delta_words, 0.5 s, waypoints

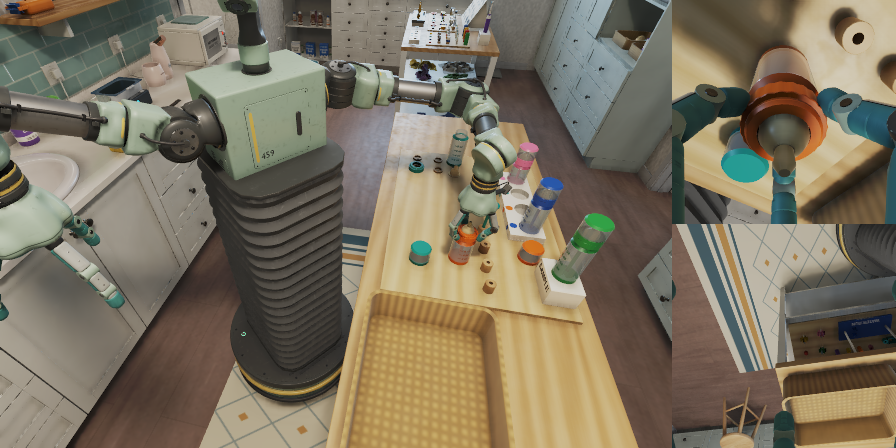R -368 388 304, 0 100 0, 79 0 61, 142, tips 0 -82 147, 71 41 147, -71 41 147. L 350 663 680, 0 100 -1, 82 0 -58, 51, tips 0 33 146, 29 -17 146, -29 -17 146. Base. Camera 780, 0 68 73, 100 0 0

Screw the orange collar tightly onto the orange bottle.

R right 1 near 1 tipaway 0 L down 4 away 1 cw 75 close 13t500479492i474515488m526516487 B500500500
